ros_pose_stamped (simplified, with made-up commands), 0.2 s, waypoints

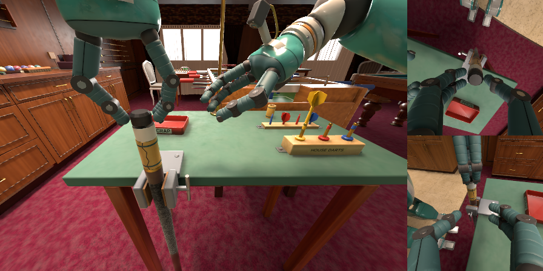R 418 -68 158, -10 81 -57, 99 13 0, 49, tips 0 -34 145, 12 32 147, -12 32 147. L 394 52 163, 1 -1 -100, -22 98 -1, 31, tips 0 25 146, 12 -23 147, -12 -23 147. Base. Head -8 30. Camera 196 -13 230, 86 -12 -49, -14 -99 0
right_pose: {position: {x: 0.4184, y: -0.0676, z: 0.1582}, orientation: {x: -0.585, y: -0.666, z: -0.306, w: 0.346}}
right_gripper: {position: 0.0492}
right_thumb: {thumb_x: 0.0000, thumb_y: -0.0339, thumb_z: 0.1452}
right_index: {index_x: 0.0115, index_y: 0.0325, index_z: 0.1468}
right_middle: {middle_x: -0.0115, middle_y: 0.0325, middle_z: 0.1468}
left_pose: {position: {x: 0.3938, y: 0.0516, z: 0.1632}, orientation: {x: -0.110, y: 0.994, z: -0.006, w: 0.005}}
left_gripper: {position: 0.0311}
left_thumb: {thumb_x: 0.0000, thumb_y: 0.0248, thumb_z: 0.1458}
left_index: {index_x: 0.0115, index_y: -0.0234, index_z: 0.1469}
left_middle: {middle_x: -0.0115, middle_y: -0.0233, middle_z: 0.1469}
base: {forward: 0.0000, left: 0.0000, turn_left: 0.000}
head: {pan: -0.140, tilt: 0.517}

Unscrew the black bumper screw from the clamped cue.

right_gripper: {position: 0.0501}
right_thumb: {thumb_x: 0.0000, thumb_y: -0.0345, thumb_z: 0.1453}
right_index: {index_x: 0.0115, index_y: 0.0328, index_z: 0.1465}
right_middle: {middle_x: -0.0115, middle_y: 0.0328, middle_z: 0.1465}
left_pose: {position: {x: 0.3939, y: 0.0516, z: 0.1632}, orientation: {x: -0.119, y: 0.993, z: -0.006, w: 0.005}}
left_gripper: {position: 0.0061}
left_thumb: {thumb_x: 0.0000, thumb_y: 0.0163, thumb_z: 0.1449}
left_index: {index_x: 0.0115, index_y: -0.0153, index_z: 0.1464}
left_middle: {middle_x: -0.0115, middle_y: -0.0153, middle_z: 0.1464}
base: {forward: 0.0000, left: 0.0001, turn_left: 0.000}
